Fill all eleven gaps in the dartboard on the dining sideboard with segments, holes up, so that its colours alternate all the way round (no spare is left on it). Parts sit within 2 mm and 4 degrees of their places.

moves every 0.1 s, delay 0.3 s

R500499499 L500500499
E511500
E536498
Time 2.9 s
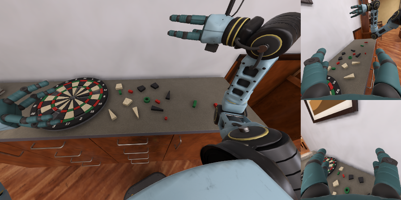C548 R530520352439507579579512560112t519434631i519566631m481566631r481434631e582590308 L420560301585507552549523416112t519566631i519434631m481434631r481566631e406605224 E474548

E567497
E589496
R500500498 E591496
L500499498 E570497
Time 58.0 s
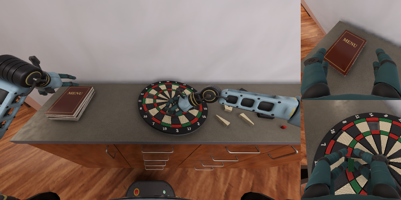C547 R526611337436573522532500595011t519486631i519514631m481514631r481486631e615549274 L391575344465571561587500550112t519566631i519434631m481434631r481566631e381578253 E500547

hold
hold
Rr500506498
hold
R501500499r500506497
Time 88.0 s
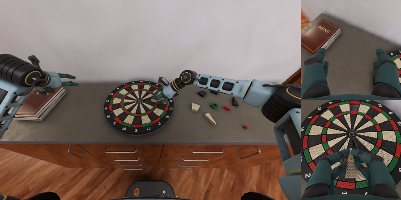C547 R507608356436576511517500599002t519490629i519508628m481516631r481485631e593552294 L391575344465571561586500550112t519566631i519434631m481434631r481566631e380578253 E500547

R494503504
R498502501
hold
hold
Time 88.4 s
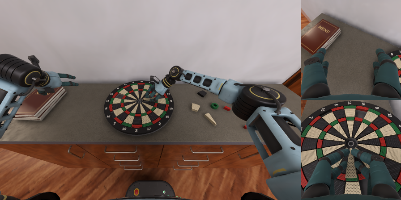C547 R497611361434576500501500600002t519490629i519508628m481516631r481485631e579557300 L391575344465571561587500550112t519566631i519434631m481434631r481566631e381578253 E500547

hold
hold
hold
R502499499
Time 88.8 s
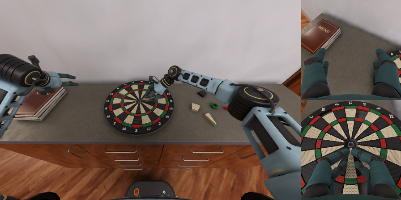C547 R496611362434575499499500600002t519490629i519508628m481516631r481485631e577558300 L391575344465571561587500550112t519566631i519434631m481434631r481566631e381578253 E500547

hold
R502499498
R502499498
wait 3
R500504498
R500509498
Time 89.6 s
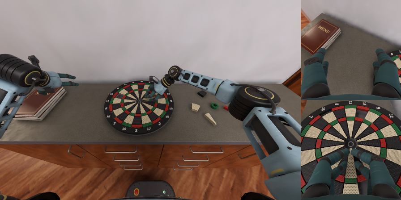C547 R497611362434576499499500600002t519490629i519508628m481516631r481485631e578558300 L391575344465571561587500550112t519566631i519434631m481434631r481566631e381578253 E500547

R500510498
R501507498
hold
hold
hold
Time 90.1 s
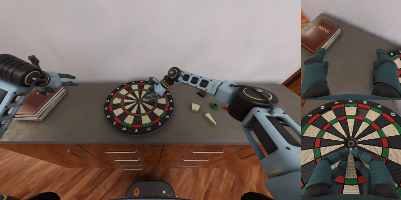C547 R496614361434576499499501600002t519490629i519508628m481516631r481485631e577559300 L391575344465571561587500550112t519566631i519434631m481434631r481566631e381578253 E500547

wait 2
R500499499
R500498499501501500500
hold
R501500499
R501500499500500500500
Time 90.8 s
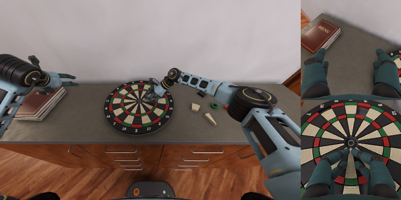C547 R497614361434576499499500600002t519490629i519508628m481515631r481485631e577560300 L391575344465571561587500550112t519566631i519434631m481434631r481566631e381578253 E500547

hold
hold
hold
hold
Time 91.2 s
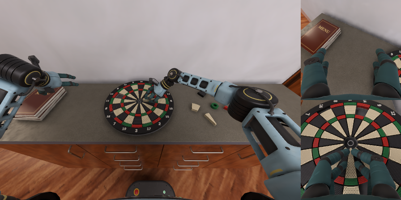C547 R496614361435576500500500600002t519490629i519508628m481515631r481485631e578559300 L391575344465571561587500550112t519566631i519434631m481434631r481566631e381578253 E500547

Rt500499500i500501500m500492497r500507497
Rt500494501i500507502m500498499r500501499
Rt500489502i500513503m500505500r500495500
Rt500488502i500514503m500508500r500493500
Rm500508500r500493500
Rt500496500m500505500
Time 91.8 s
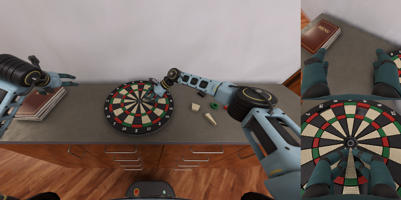C547 R496614361435576500500500600008t519487630i519511629m481516631r481484631e577559300 L391575344465571561587500550112t519566631i519434631m481434631r481566631e381578253 E500547

R501500498i500502500r500498500
hold
hold
hold
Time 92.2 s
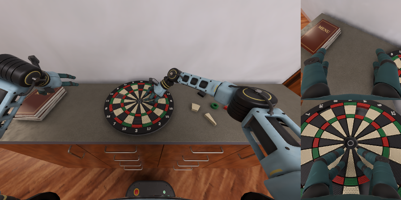C547 R496614361435576500500500600029t519477631i519523631m481524631r481477631e577559300 L391575344465571561587500550112t519566631i519434631m481434631r481566631e381578253 E500547

R517491503500504500500t500488500i500512500m500512500r500489500
R533483507500509501500t500477500i500524500m500527499r500477500
R552480512500514502500i500522500m500524499e538487486
R563485513500517503500m500514499e541490484
R569492515500518503500
R570497516500519502500
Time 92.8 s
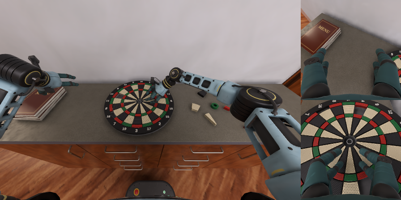C547 R500612362435576503504500600048t519467632i519531632m481533632r481469632e581558299 L391575344465571561587500550112t519566631i519434631m481434631r481566631e381578253 E500547

R570499516501519502500t500499500
R570499516501519502500
R571499516501519502500
R571499516501519502500
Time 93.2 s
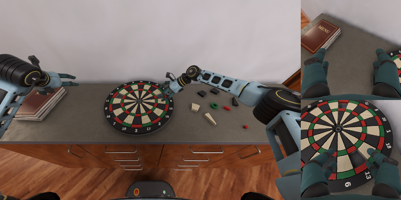C547 R521609368434573516524500597075t519454631i519546631m481547631r481454631e595556293 L391574344465571561587500550112t519566631i519434631m481434631r481566631e380578253 E500547

R571500516501519502500e518500484
R570500516501519502500e515499485
R570500516502519502500
R569500516502519502500
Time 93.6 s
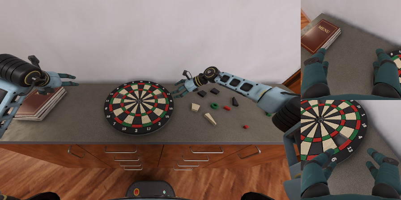C547 R545608374437572531545500590076t519454631i519546631m481547631r481454631e605556286 L391574344465571561587500550112t519566631i519434631m481434631r481566631e380578253 E500547

R569505515502519501500
R567512514502519501500
R557518512502518501500
R546521510502515501500
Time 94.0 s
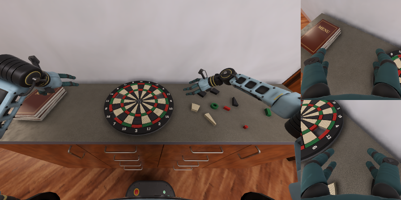C547 R568609381444569545563500578076t519454631i519546631m481547631r481454631e610557281 L391575344465571561587500550112t519566631i519434631m481434631r481566631e380578253 E500547

R532518506501511500500
R520513504501507500500
R510507501
R504503500
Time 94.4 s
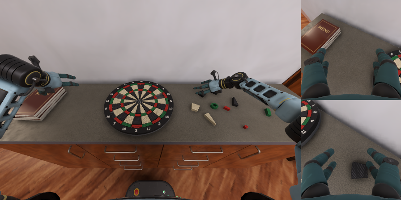C547 R588614386453568557577501564076t519454631i519546631m481547631r481454631e610560279 L391575344465571561587500550112t519566631i519434631m481434631r481566631e380578253 E500547

hold
hold
hold
hold
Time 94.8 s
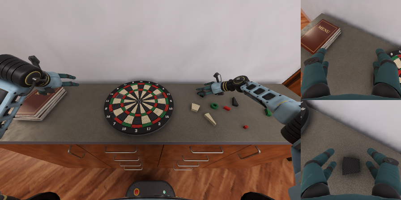C547 R594617387456567560581500559076t519454631i519546631m481547631r481454631e610562279 L391575344465571561587500550112t519566631i519434631m481434631r481566631e380578253 E500547

hold
R498498499
hold
R498499499
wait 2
R499505498t500510500i500490500m500489500r500510500
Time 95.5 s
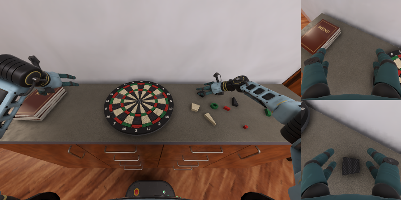C547 R594617387456567560581500559076t519454631i519546631m481547631r481454631e610562280 L391575344465571561587500550112t519566631i519434631m481434631r481566631e380578253 E500547

R499511498500501500500t500512500i500489500m500487500r500511500
R500511499t500512500i500489500m500488500r500511500
R500507499t500512500i500489500m500488500r500511500
R500503499t500501500i500499500m500498500r500502500
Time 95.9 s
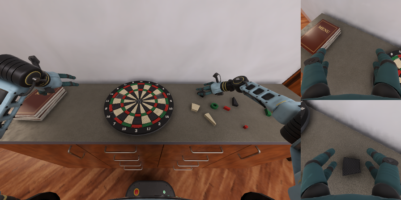C547 R593618387456567560581500559068t519458631i519543632m481543631r481457631e610562280 L391575344465571561587500550112t519566631i519434631m481434631r481566631e380578253 E500547

Rt500505499i500493499m500492499r500507499
Rt500506498i500490498m500490498r500510498
Rt500507499
hold
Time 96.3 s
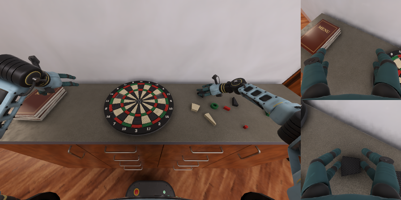C547 R593621387457567560581500558048t519469631i519533632m481532631r481467631e609564280 L391575344465571561587500550112t519566631i519434631m481434631r481566631e380578253 E500547

R500497498t500502500
R500487498
R497476498
R482467497501505499500e511476491
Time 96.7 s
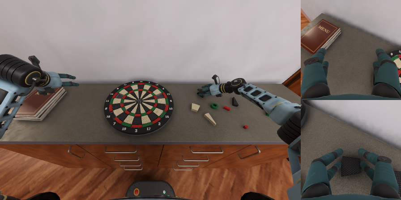C547 R593621387457567560581500558032t519475630i519524630m481530631r481469631e609564280 L391575344465571561587500550112t519566631i519434631m481434631r481566631e380578253 E500547

R465465495502510497500
R449471492503515496500
R440480490503517497500
R435488488503517497500e493470508
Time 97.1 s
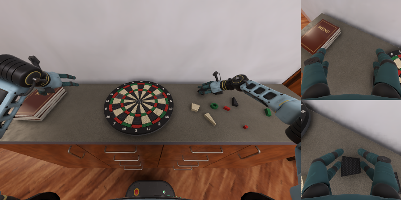C547 R591614387459567562583499556031t519476630i519523630m481530631r481469631e611561278 L391575344465571561587500550112t519566631i519434631m481434631r481566631e380578253 E500547

R434494489503517498500
R433497489503517497500
R432497491504519497500
R430497491505520496500
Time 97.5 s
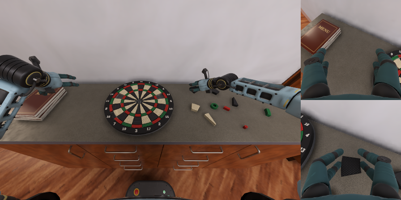C547 R572608384475567570592493539031t519476630i519523630m481530631r481469631e613548277 L391575344465571561586500550112t519566631i519434631m481434631r481566631e380578253 E500547

R428496491505520496500e453501539
R428497491504520496500e440499542
R428498491503520495500e430498540
R429499491503520495500
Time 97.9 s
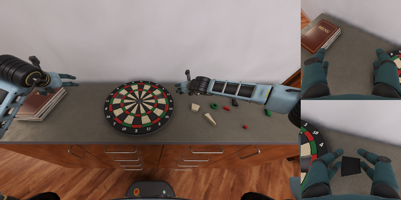C547 R549608381494565575597488519031t519476630i519523630m481530631r481469631e605548285 L391575344464571561586500550112t519566631i519434631m481434631r481566631e380578253 E500547

R429499490502519495500
R429499489502519495500
R429499489502519495500
R440499490501516496500
